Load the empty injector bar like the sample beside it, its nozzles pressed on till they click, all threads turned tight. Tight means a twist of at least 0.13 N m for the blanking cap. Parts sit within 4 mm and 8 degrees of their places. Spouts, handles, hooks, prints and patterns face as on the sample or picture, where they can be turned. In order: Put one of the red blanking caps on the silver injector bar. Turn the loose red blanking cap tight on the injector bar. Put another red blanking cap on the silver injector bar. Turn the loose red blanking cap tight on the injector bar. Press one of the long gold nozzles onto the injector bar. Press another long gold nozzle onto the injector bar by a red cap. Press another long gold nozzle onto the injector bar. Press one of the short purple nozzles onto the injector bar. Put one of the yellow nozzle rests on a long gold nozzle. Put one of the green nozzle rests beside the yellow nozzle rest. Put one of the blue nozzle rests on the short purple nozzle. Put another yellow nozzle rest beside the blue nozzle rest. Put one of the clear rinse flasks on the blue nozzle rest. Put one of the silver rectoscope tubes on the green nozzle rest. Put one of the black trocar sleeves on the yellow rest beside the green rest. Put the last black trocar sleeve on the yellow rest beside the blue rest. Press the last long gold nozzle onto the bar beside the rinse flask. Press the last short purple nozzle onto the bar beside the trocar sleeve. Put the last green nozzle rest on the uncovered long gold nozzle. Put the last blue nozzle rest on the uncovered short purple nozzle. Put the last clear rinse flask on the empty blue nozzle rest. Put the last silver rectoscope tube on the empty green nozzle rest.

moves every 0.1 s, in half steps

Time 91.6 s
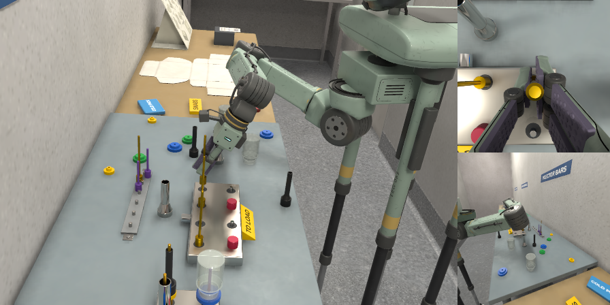C528 R495656517453588500499500600004e521611607

R500506500
R500508500
R500508500
R500510500
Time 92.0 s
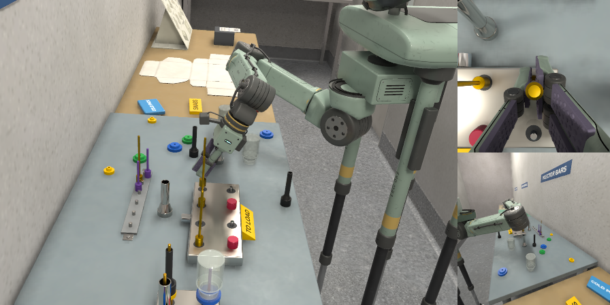C528 R495657517452588499498500600004e521612607

R500510500
hold
hold
R499508498500500497500
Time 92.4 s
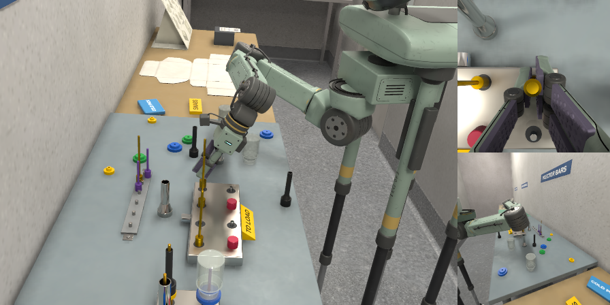C528 R495658517452588499498500600004e521612607

R499512498
R499518498500500497500
R499522498
R497530500499500496500
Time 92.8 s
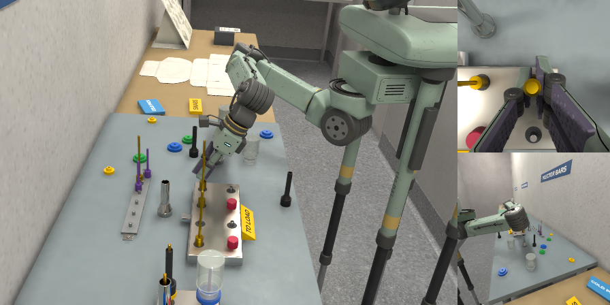C528 R495659517453588500498499600004e521613607

R496538498500500493500
R497536500501500494500
hold
R499526498499500498500
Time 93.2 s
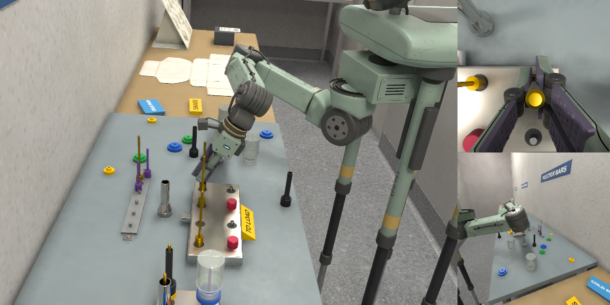C528 R495661517454589500499499600004e520614607

hold
hold
R499516498499500498500
R499506498500500500500
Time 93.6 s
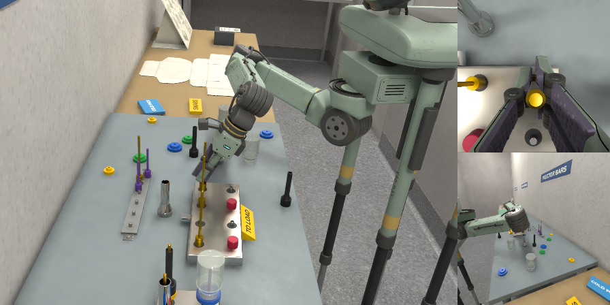C528 R495661517453588500499499600003e520614607

R500502497
R500498497
R500496497498498501500
hold
hold
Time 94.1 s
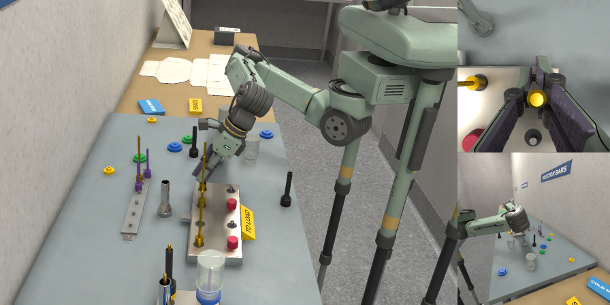C528 R495661517453588500498499600004e521614607

R500498497498500501516
hold
hold
R498502501500500500500
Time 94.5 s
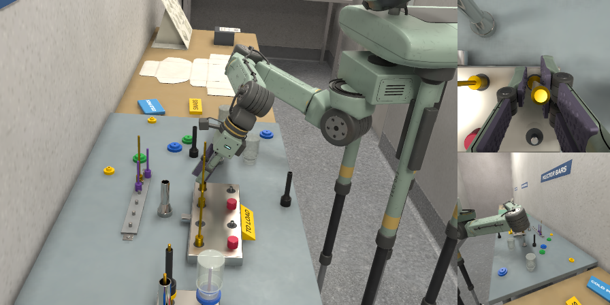C528 R495661516453588499498500600015e520614607

hold
R500500500
hold
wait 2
R500478500e506482501
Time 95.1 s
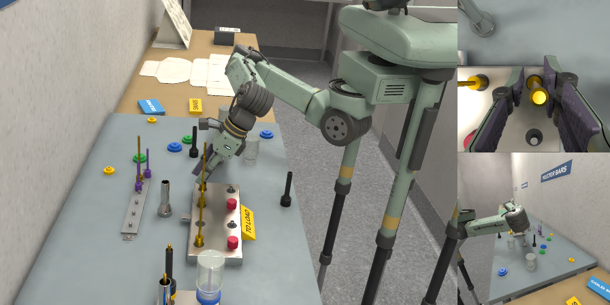C528 R495661516453588500498500600022e520614607

R500452500
R500428500500502500500
R498416501500504500500
R492404503500506500500
